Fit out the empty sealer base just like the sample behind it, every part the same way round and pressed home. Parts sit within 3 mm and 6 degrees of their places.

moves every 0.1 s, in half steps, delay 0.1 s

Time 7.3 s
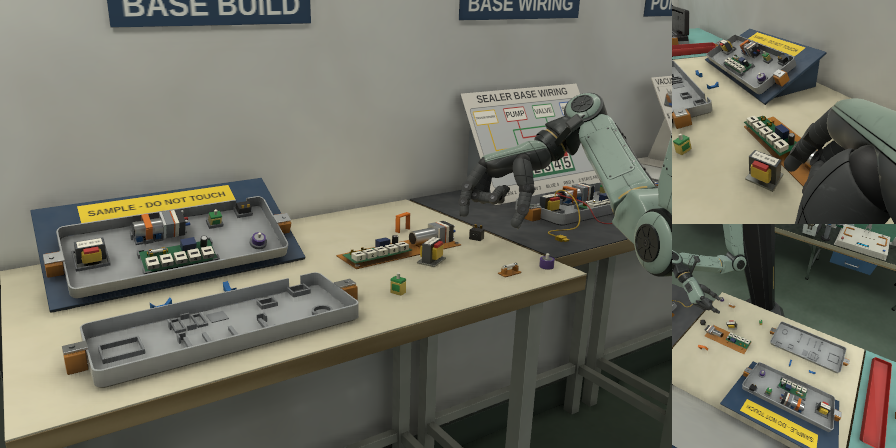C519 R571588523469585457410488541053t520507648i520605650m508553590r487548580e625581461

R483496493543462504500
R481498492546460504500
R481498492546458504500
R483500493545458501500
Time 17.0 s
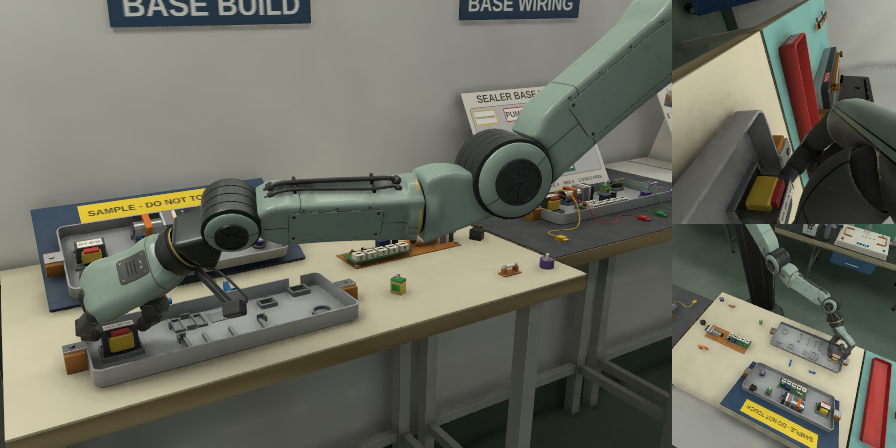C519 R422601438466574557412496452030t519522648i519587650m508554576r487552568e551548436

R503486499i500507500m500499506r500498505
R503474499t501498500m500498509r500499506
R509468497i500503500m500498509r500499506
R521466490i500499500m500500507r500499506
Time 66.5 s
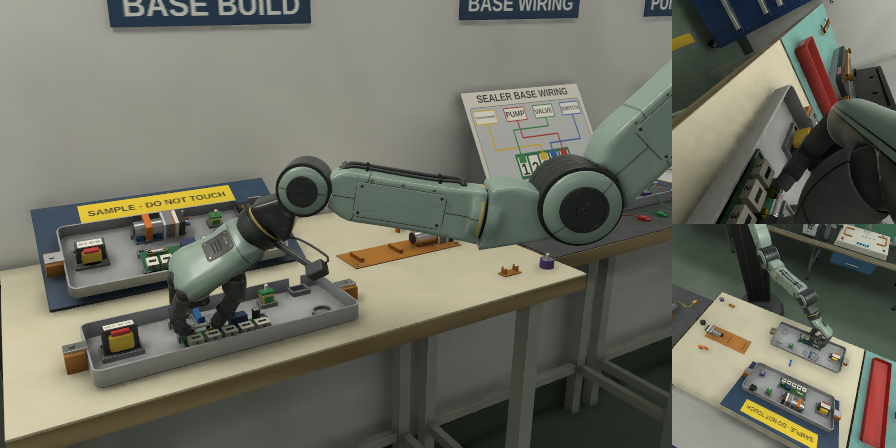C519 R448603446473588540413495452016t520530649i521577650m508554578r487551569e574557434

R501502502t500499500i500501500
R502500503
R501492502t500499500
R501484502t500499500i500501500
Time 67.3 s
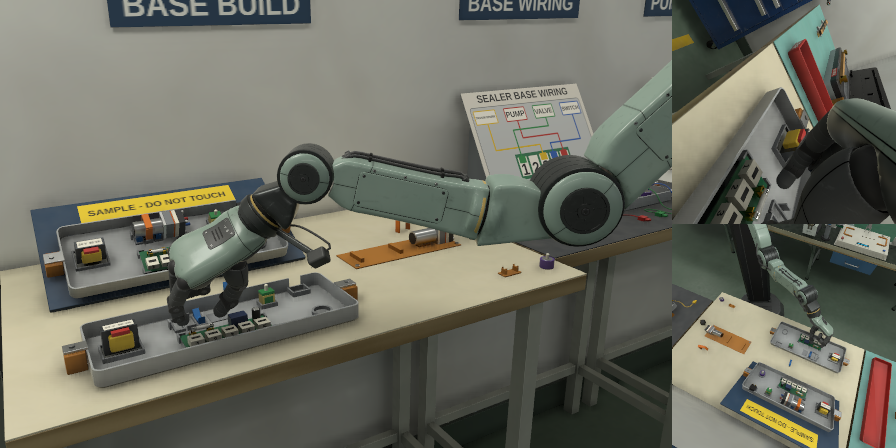C519 R449599446473588540413495452023t519526649i520583651m508553579r487550571e574557435

R500500500t500502500m499500507r500499506
Ri500500499m499500506r500499504
Rt500502500i500496499m500500504r500499503
R500498500t500505500i500494500m500500503r500500502
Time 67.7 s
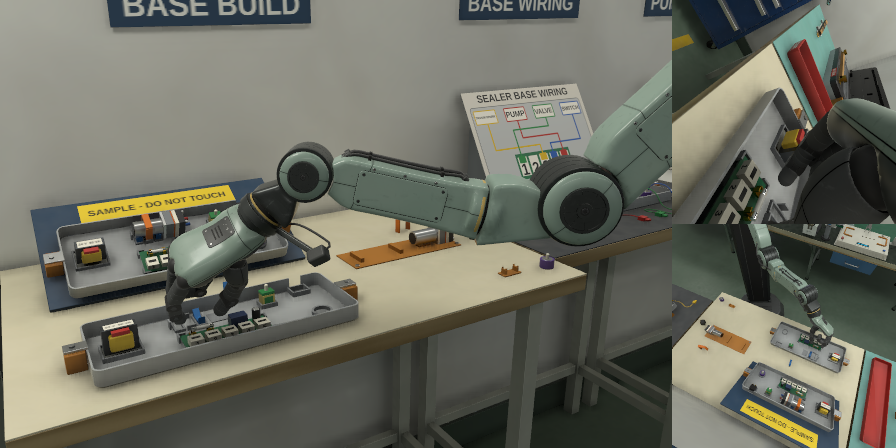C519 R449599446473588540413496452022t519527649i520584650m508552588r487548579e574557435

R500496500496500498500i500496500
R500496503492500496500t500504500i500495500
R498496504487500495500t500504500i501494500
R498496504483500493500t500504500
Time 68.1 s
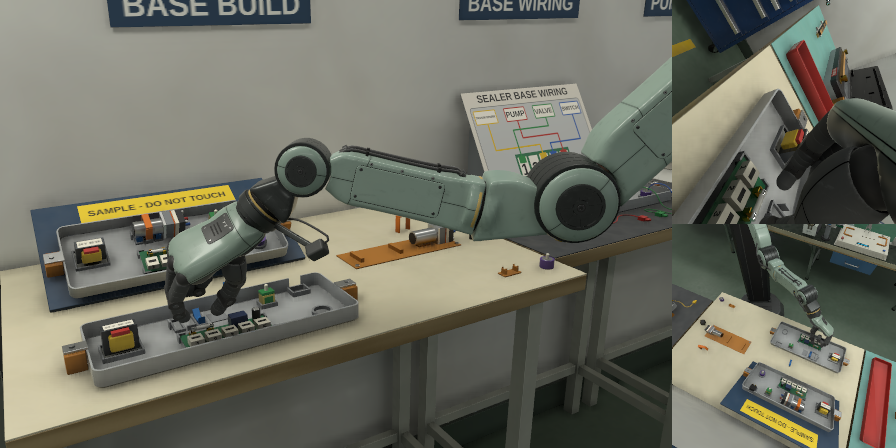C519 R449598447476591535412495452014t520532649i520578650m508552590r487548580e572555436

R498496504480500492500t500504500i501495500
R499498506479500491500t500504500i501495500
R499498506479500491500t500504500i500495500
R498500504479498491500t500504500i500495500
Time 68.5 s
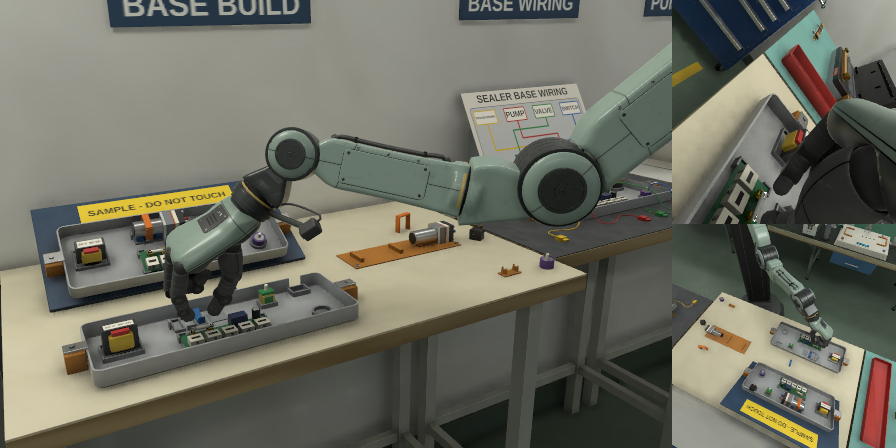C519 R449598447482596520412494453006t520537649i522572650m508552590r487548580e568550440

R498502504480498492500t499504500i500495500
R500502503483500493500t500504500i501495500
R501502504485500493500t500505500i501494500
R500502503489500495500t500505500i501495500
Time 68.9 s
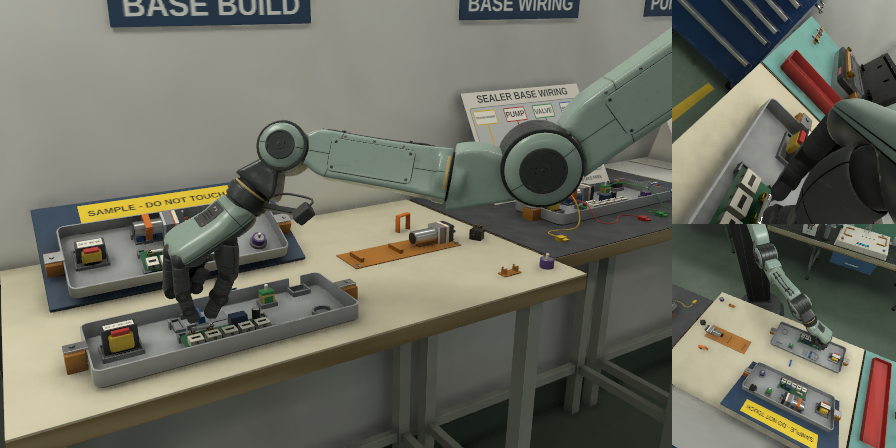C519 R449599447488599508412493453000t520541649i522566651m508552590r487548580e565546443

R500502500493500497500t500505500
R500506500t500505500
R501510502t500505500
R500510500t500502499i500497499
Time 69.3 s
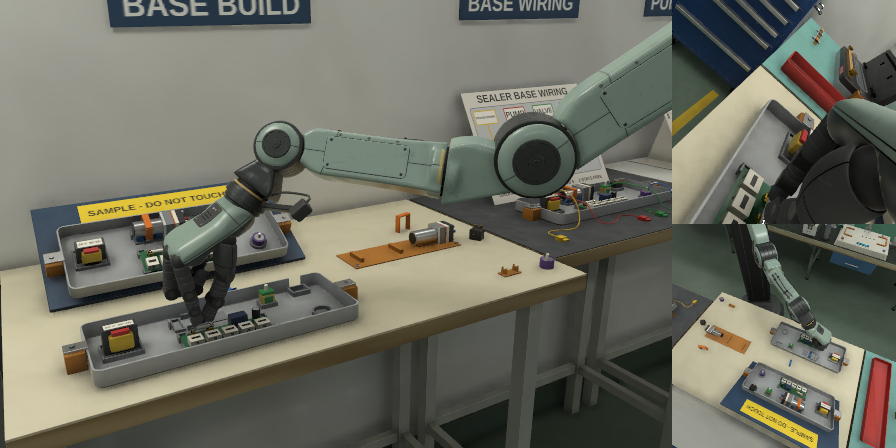C519 R449600447489599504412493453000t520547649i523563651m508552590r487548580e563544445

R500512500t500504498i500495498m500500497r500500498
R500520500t500508497i501491497m500500496r500500497
R500528500t501511496i502489496r500500496
R500536500t501510497m500500496r500500496
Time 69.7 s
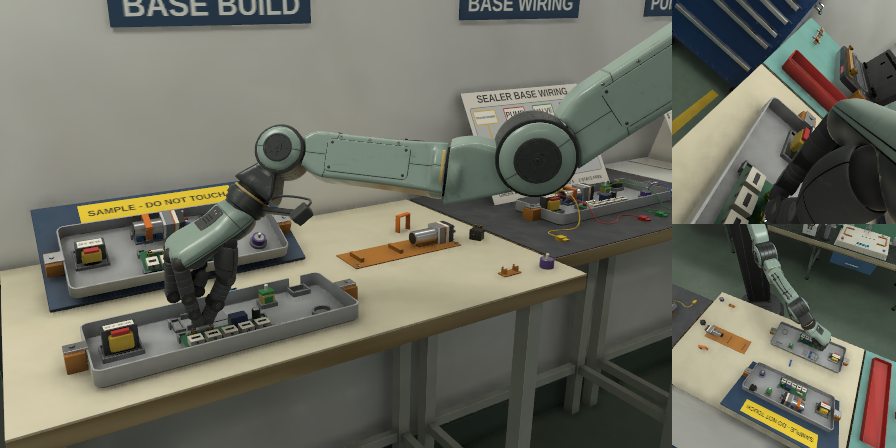C519 R449601447489599504412492453000t520548648i522562650m508552587r487549577e563544445

R498544501m500500496r500500497
R498538501t501508497i502490496m500500496r500500497
R501534502m500500496r500501497
R500518500499500498500m500500496r500501497
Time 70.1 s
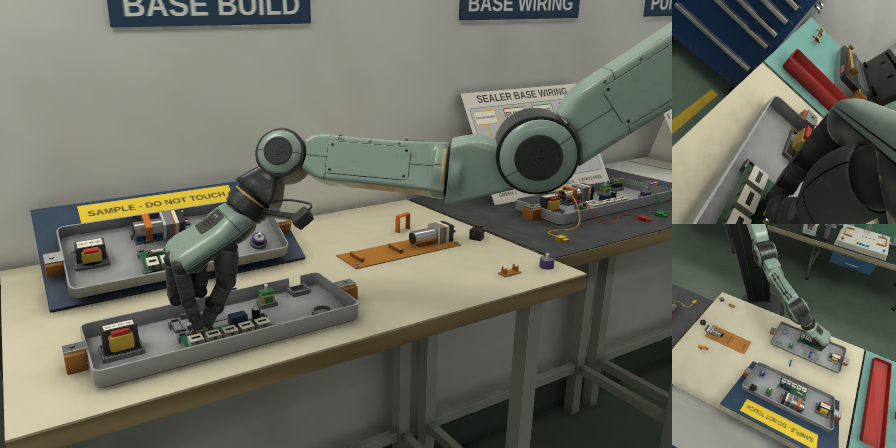C519 R449602447488599504412492453000t520549648i523562650m508553582r487549573e563543445

R500500500m500500496r500501497
R498482501i501489497m500500497r500501497
R500466500t501509498m500501498
R503458500m500501498r500501498
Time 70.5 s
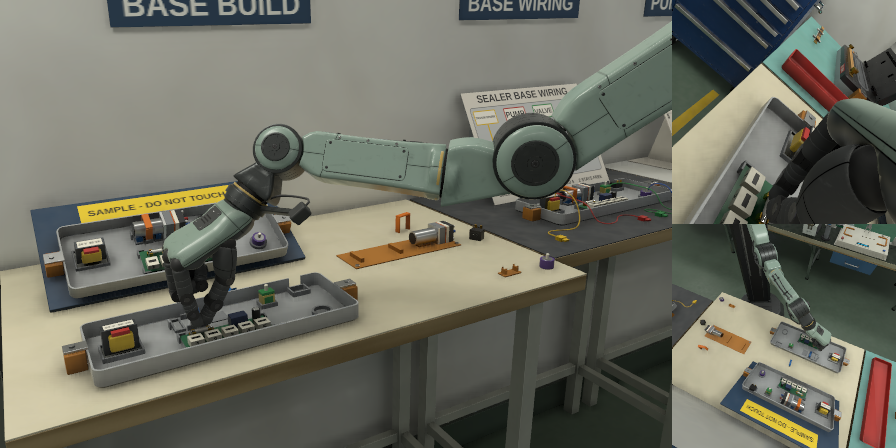C519 R448599447489599504412492453000t519548648i522562650m508553577r487550569e563544445

R503462500m500501499r500501499
R498478501
hold
R500500500
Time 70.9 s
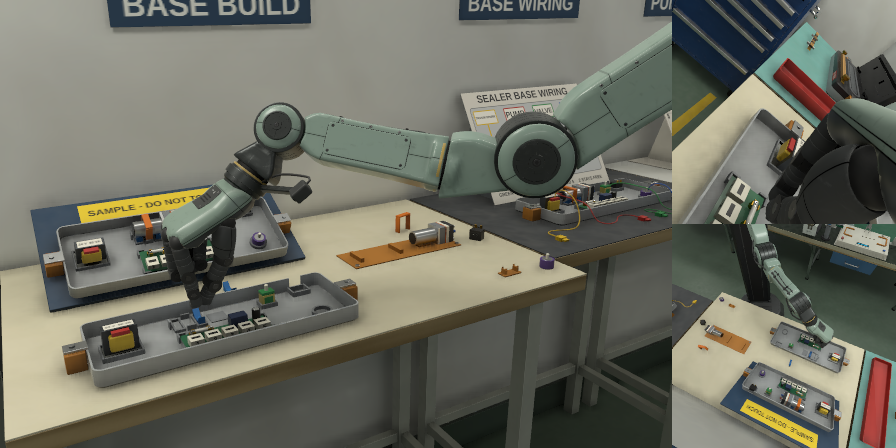C519 R449593447489599504412492453000t519548648i522562650m508554576r487551568e563544445

Rt501503499i501496499m500500499r499501499
R503496500t501502499i501498499m500500501r500500501
R510490503t500494500i499506501m500499504r500499503
R517482507501500502500t500480500i498523502m500498509r500499506
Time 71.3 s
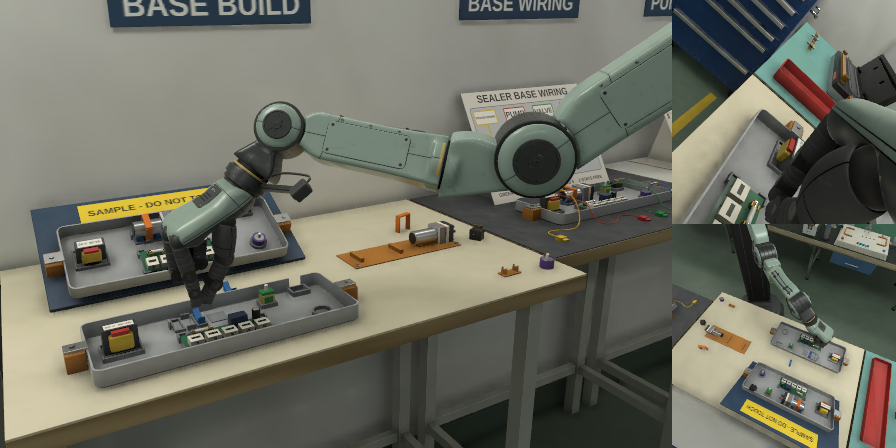C519 R449592447489599504412492453000t519546649i523561650m508554576r486551568e563544445

R536480513504500502500t500471500i497534501m500499510r500499506
R555480520506500501500i498529499m500499509r500499507
R572482525507500503500m500500503r500499506
R581484528507500503500i499505499m500501503r500498505
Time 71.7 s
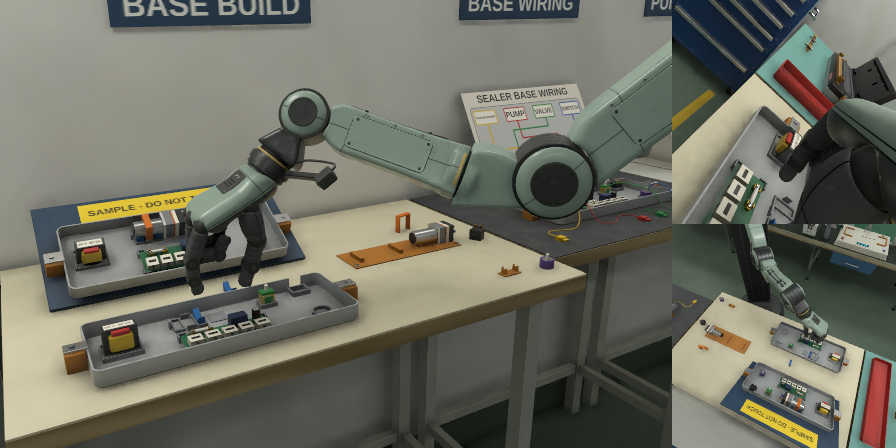C519 R461587452486599508412492453037t519518649i520595651m508552588r486550577e573555446

R592490533507500503500t500499500
R599490536508500501500
R608492539508500501500t500501500i500499499
R615492541510500503500
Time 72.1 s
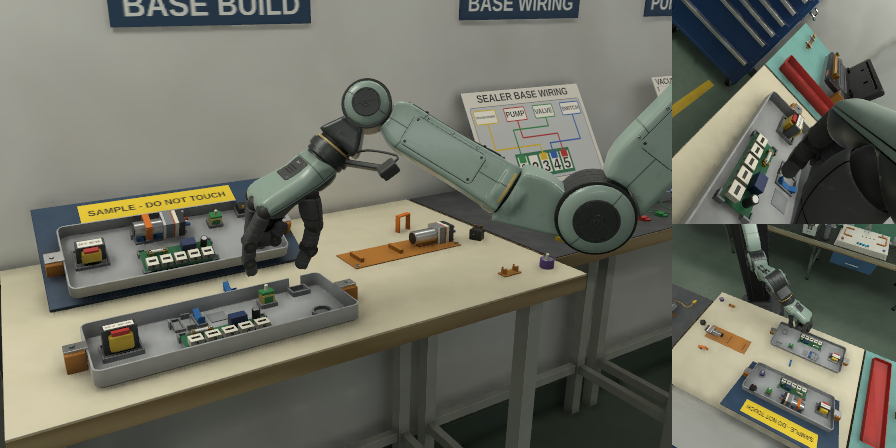C519 R479585459483598513412491453039t519516649i519596650m508553590r486548580e586564446

R619496544511500502500
R622496544511500502500
R622498544511502502500
R620500545511502502500
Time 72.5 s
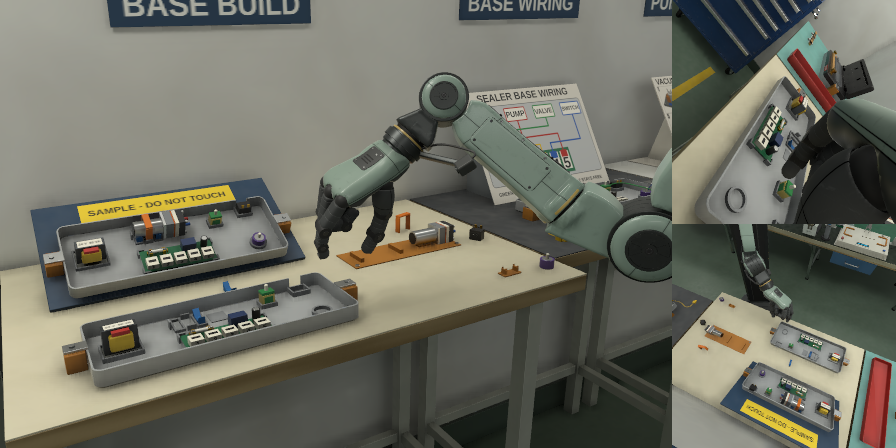C519 R509583470479595522412491453037t519517649i519595650m508553590r486548580e610576444

R619502544511500502500
R622504544511500502500
R622508544511500502500
R620510545511500502500
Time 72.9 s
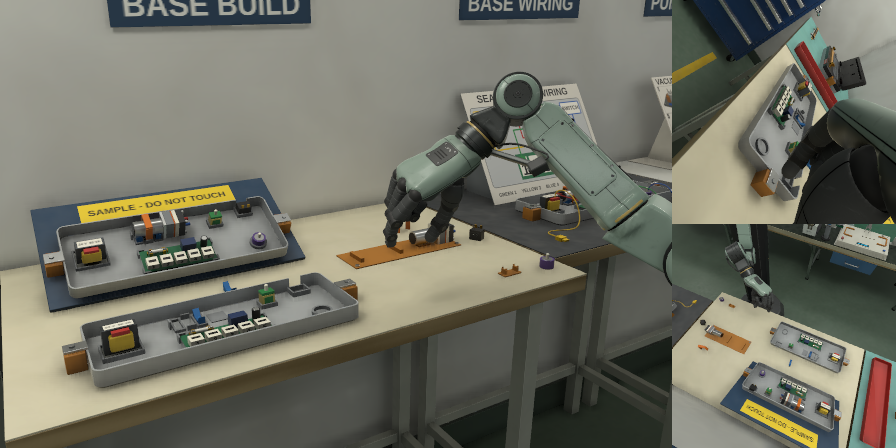C519 R532583479475592529413492452037t519517649i519595650m508553590r486548580e624580440

R616512543511500502500
R611514539508502501500
R605516538508502501500
R597518537510500500500
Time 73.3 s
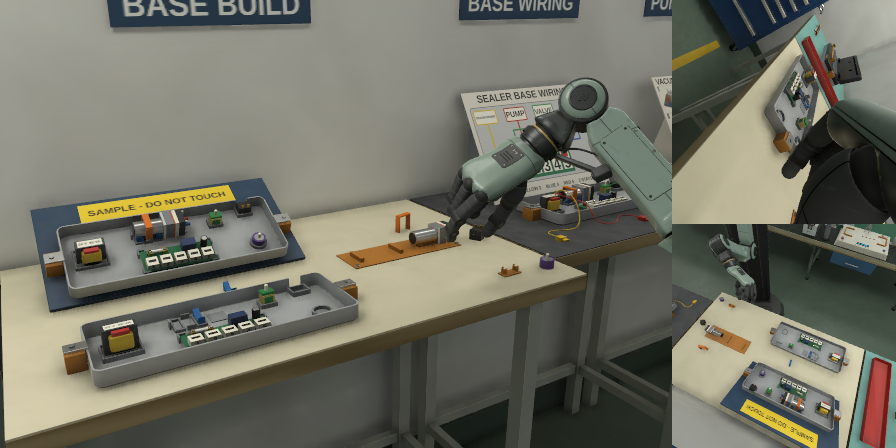C519 R560586490472589536413492452037t519517649i519595650m508553590r486548580e641582429

R593518535510500500500
R590518534508502501500
R590520534508502501500
R587522534508502501500
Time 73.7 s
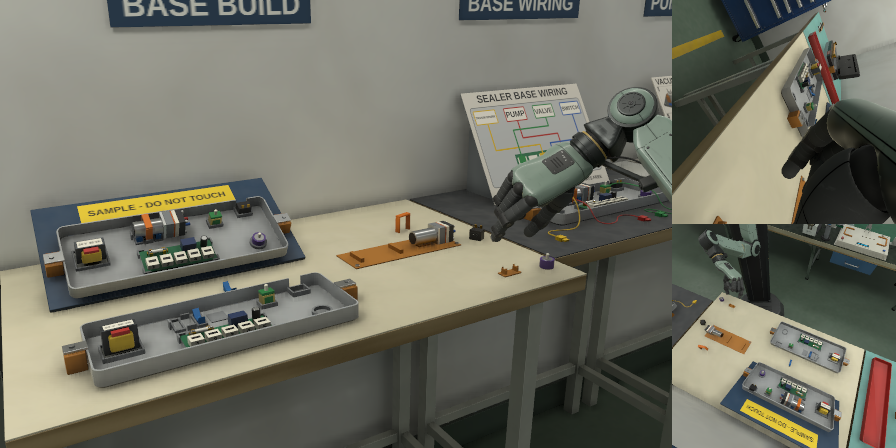C519 R580589498469585542413492451037t519517649i519595650m508553590r486548580e644582420

R585524533508502501500
R580522530507500500500
R567520526507500500500
R555516522
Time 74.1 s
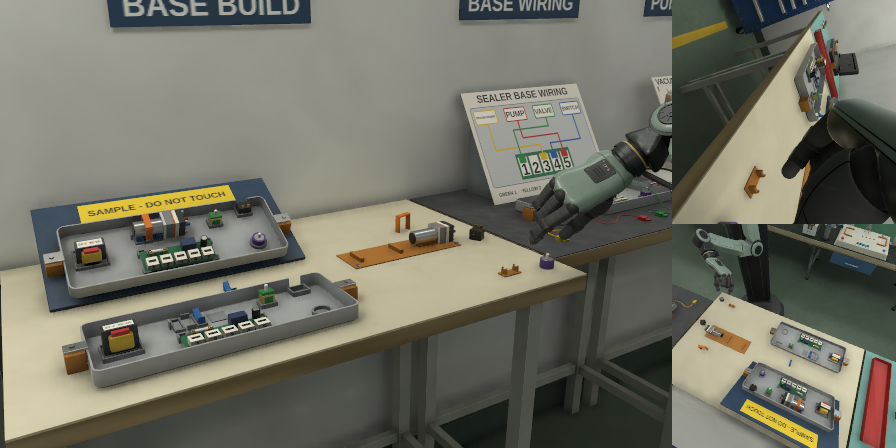C519 R597593504467582547413493451037t519517649i519595650m508553590r486548580e641582418

R542514517503502498500
R532510514504502499500
R517506507
hold
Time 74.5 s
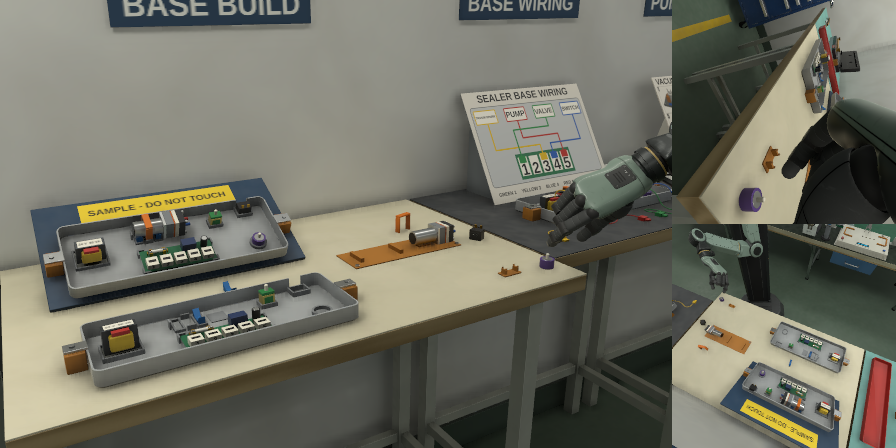C519 R604596507467580549413494451037t519517649i519595650m508553590r486548580e640582419

R498500501499500498500
hold
R500500500
R497502500t500502500i500498500
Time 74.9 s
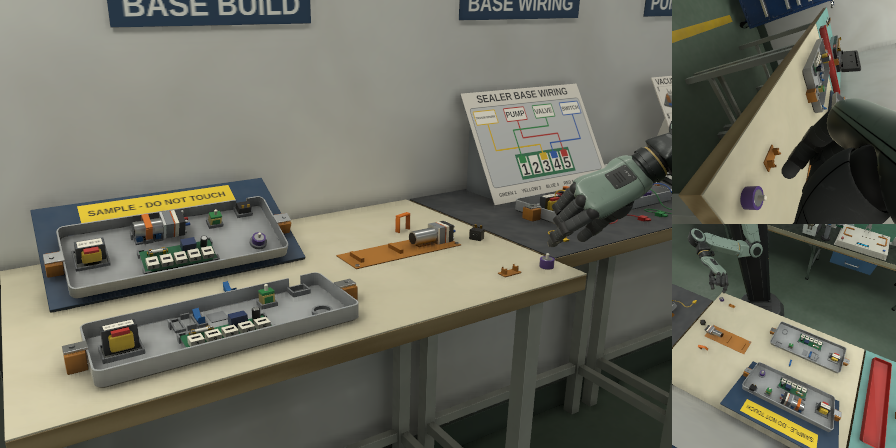C519 R604596507467581549413494451037t519517649i519595650m508553590r486548580e640582419

R482508505t500505500i500496500
R468516510i500496500
R466526511t500504500i500495500
R471532508t500504500
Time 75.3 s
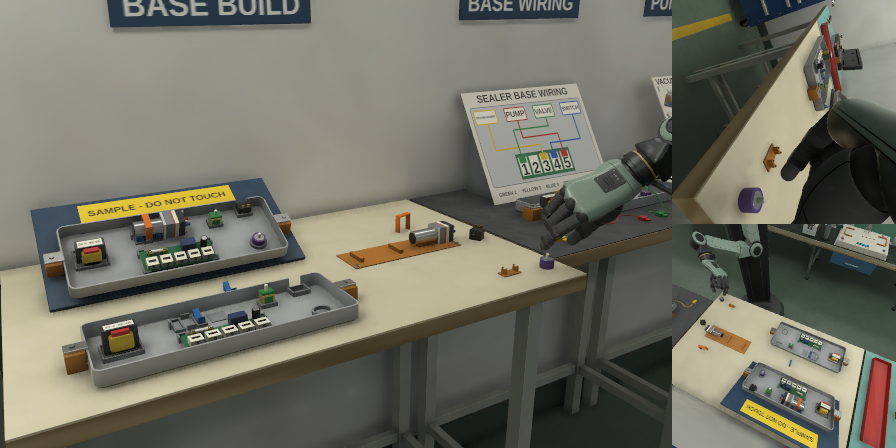C519 R599598509467581549413494451031t519521649i520591650m508553590r486548580e641582419

R483532504i500496500
R494530502t500504500i500496500
R497522500t500504500
R499514498t500504500i500496500
